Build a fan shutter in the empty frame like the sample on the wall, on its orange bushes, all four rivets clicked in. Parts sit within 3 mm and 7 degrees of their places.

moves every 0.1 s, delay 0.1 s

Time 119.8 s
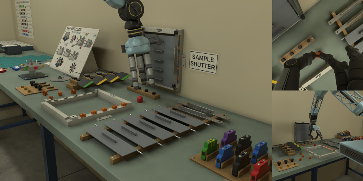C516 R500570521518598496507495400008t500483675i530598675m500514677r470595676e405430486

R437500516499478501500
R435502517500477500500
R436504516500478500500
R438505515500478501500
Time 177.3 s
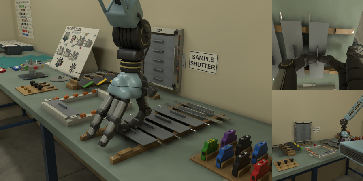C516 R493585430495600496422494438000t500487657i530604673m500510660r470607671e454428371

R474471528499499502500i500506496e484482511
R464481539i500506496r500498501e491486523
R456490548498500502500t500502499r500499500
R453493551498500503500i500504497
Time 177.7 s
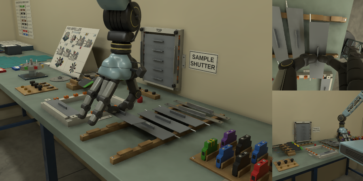C516 R483574440494600495422492437000t500487658i530606671m500510660r470604672e447421376

R453496551i500505497r500499500
R453499551499500502500m500497498
R452502551499500502500
R453504552
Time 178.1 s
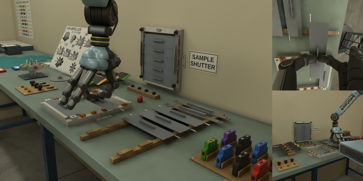C516 R464572461492599492422489438000t500487658i530610669m500510660r470602673e447418392

R455505549500500502500
R458506544
R467510535
R477515526500499501500
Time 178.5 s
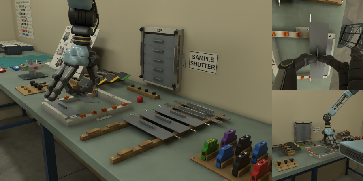C516 R445574480490599491423487438000t500487658i530611668m500510660r470601673e449419410

R487518515
R495519506501500501500
R499513501
R500506499
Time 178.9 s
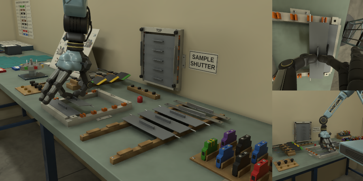C516 R439581488489599491423486438000t500487658i530611668m500510660r470601673e453424420

hold
hold
hold
hold
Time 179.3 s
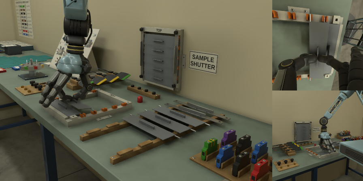C516 R439583487489599492423486438000t500487658i530611668m500510660r470601673e454425420

hold
R501500501
R502501502
hold
R501501501
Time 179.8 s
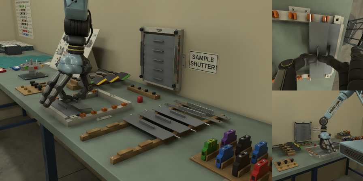C516 R439583488489599492423486438000t500487658i530611668m500510660r470601673e454425421

R500502500
R500504500
R500505500
R500504500m500497499r500501500
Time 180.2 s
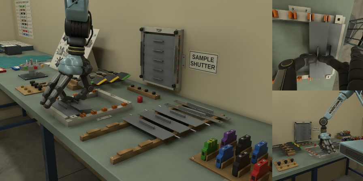C516 R439584488489599492423486438000t500487658i530611668m500510660r470601673e455426421

R500503499t500501500m500499500
R500503499t500499500m500501500r500499500
Rr500499500
Rt500499500
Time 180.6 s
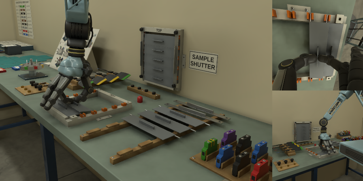C516 R439586488489599492423486438001t500486658i530611668m500511661r470601673e456426422

Rt500498500m500501500
Rt500496500m500503500
Rt500493500i500504497m500508500r500508496
Rt500495500i500509493r500514491
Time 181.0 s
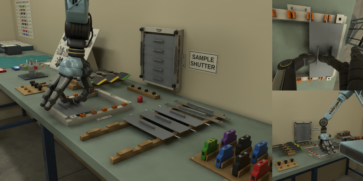C516 R439586488489599492423486438006t500483658i530611668m500513661r470602673e456427422

Rm500504500r500516489
Ri500508493r500514490
R500499500i500506495r500510492
R500493500r500506495
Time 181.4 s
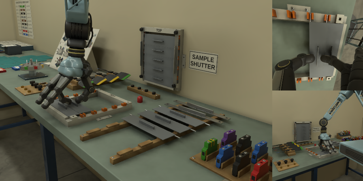C516 R439586488489599492423486438015t500480658i530621661m500518661r470621661e456427422

R502485499i500503497
R508476494i500501499r500505496
R518472487
R533478476500501499500r500503497
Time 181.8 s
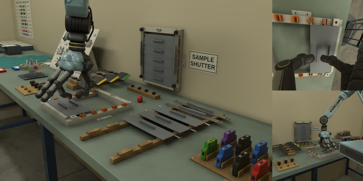C516 R443577486489599492423486438016t500479658i530625657m500518661r470624658e452422415

R545487467501501499500
R553493462501500499500
R555495459501500499500
R556497459501500498500
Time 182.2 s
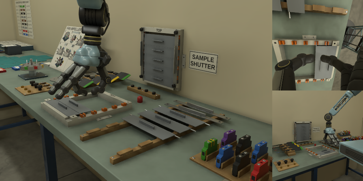C516 R463573472490599493423488438016t500479658i530625657m500518661r470624657e451421398

R556499459
R557501460501500497500
R556503460e507512468
R554505460
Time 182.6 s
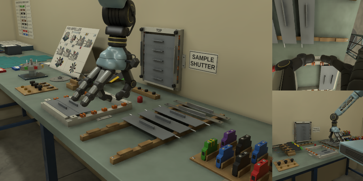C516 R483573458493600495422491437016t500479658i530625657m500518661r470624657e453423387

R552507462501501498500
R544511469
R533514477
R519519487500500498500
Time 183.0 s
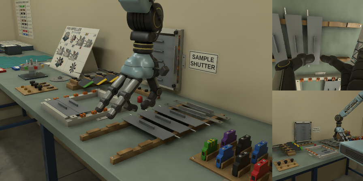C516 R502576443494600497422493438016t500479658i530625657m500518661r470624657e457429375

R508520494
R501513499
R500505501
R500501501
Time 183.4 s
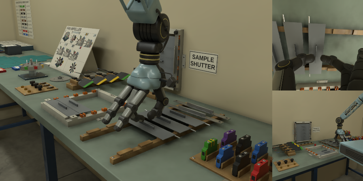C516 R506583441495600497422494438016t500479658i530625657m500518661r470624657e461434374

hold
hold
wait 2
R500505500
R500511501t500502500m500498499
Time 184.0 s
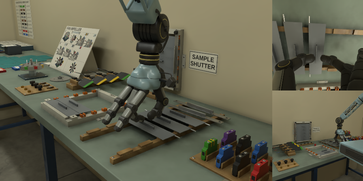C516 R506583441495600497422494438016t500479658i530625657m500518661r470624657e461434375

R500513501t500505500m500494499
R500511501499499500500
R500506501t500504500m500495500
Rt500504500m500495500
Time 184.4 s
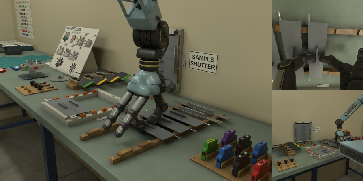C516 R506587441495600496422494437006t500483657i530625657m500513660r470624657e464436376

Rm500495501
Rt500503501m500495500
Rt500500501m500501500
Rt500500499i500499501m500497498r500499501
Rt500501498i500495504m500494496r500494505
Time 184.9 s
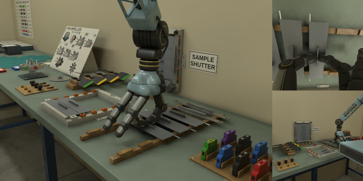C516 R506587442496600496422494437001t500486658i530625657m500511661r470624657e464436376

Rt500503498i500493506m500491495r500493506
Ri500493506m500493496r500492506
Ri500492506m500493496r500492506
Ri500492506r500492506
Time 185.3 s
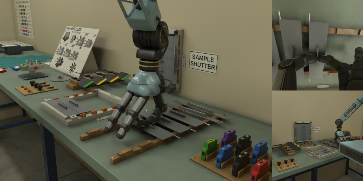C516 R506588442496600496422494437000t500486656i530618663m500509659r470617663e464437376

Ri500492506r500492505
R500499500i500492505m500494497r500492505
R500493500i500492505r500492505
R499485501t500502500m500495498r500492505
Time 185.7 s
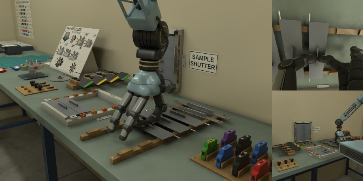C516 R506587441495600496422494437000t500486657i530607670m500509660r470607670e464437376

R493473506i500494503r500492505
R485467514500500501500i500496502m500496498r500495503
R472471526499500502500r500498501
R461481537i500498501r500501499
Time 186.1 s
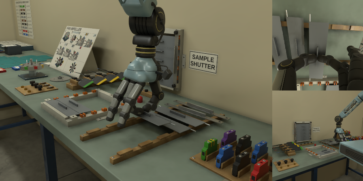C516 R502577445495600496422493437000t500486657i530601674m500509660r470599675e459431377

R453490545499500502500e495489528
R450494547498500503500i500499500
R449497547i500501499r500501499
R449499548499500503500r500501499
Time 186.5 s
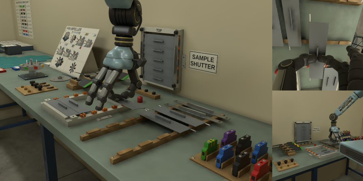C516 R480573465492599493423489437000t500486657i530600674m500509660r470600674e455424391

R449501548r500502499
R450503547499500502500
R452505545
R455506542
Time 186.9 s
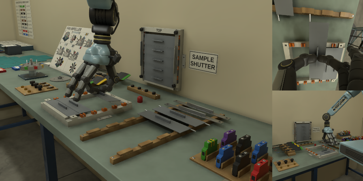C516 R462573482490599491423487438000t500486657i530601673m500509660r470602673e455424404

R464510534
R474514524500500502500
R486518513i500501499m500497498
R494519505
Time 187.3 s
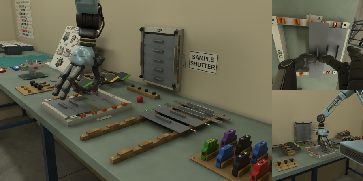C516 R449578494489599491423486438000t500486657i530601673m500509660r470602673e456426418

R499513501501500500500
R500506500
hold
hold
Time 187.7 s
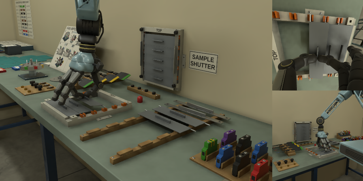C516 R448583495489599491423486438000t500486657i530602672m500509660r470602673e459429422

hold
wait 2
R499501500
R499503500
R499504500
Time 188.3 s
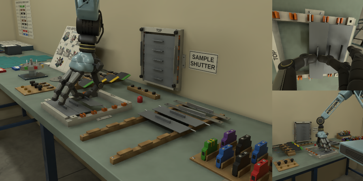C516 R448583495489599491423486438000t500486657i530602672m500509660r470602673e459429422

R500504500
R500504500
R500504500m500497499
R500504500t500501500m500499500
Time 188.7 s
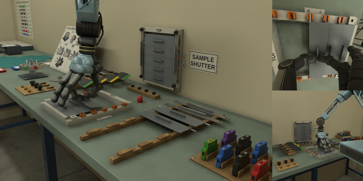C516 R448584495489599491423486438000t500486657i530602672m500509660r470602673e459430423

Rt500499500m500501500
R500501500
Rm500501499
Rt500498500
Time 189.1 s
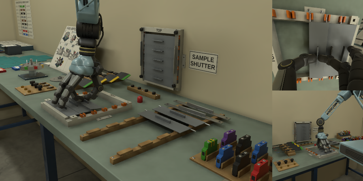C516 R448585495489599491423486438002t500485658i530602672m500511661r470602673e460431424

Rt500496500m500503500
Rt500493500i500507496m500508500r500507496
Rt500495500i500513492r500515491
Ri500514491r500516489
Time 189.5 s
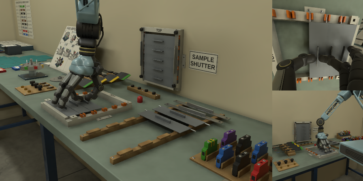C516 R448586495489599491423486438008t500482658i530603672m500514660r470603672e460431424

Ri500512492m500502500r500513490
R500499499i500509493r500505496
R500493499i500508494r500505495
R502485499r500505496
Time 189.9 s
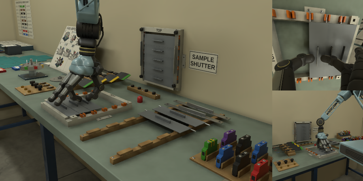C516 R448585495489599491423486438016t500479658i530619661m500519660r470617664e460431423

R509476495r500505496
R520472488501500499500
R536478478r500505496
R549486470501500499500
